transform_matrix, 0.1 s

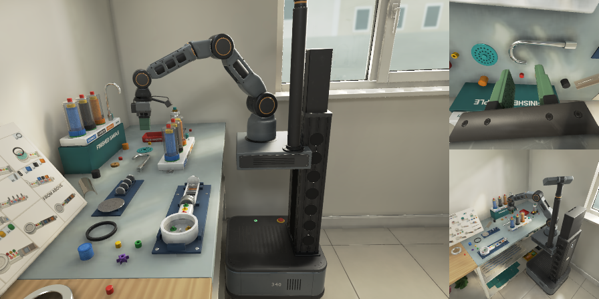R 551 186 148, 7 2 -100, -27 96 0, 34. Base. Camera 166 1244 427, 5 -94 -35, -100 -4 -4
matrix: -0.961 -0.266 0.068 0.551 -0.266 0.964 0.016 0.186 -0.070 -0.003 -0.998 0.148; gripper: 0.034
base: 0.000 0.000 0.000

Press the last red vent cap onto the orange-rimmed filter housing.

matrix: -0.974 -0.198 0.108 0.594 -0.198 0.980 0.015 0.187 -0.108 -0.007 -0.994 0.114
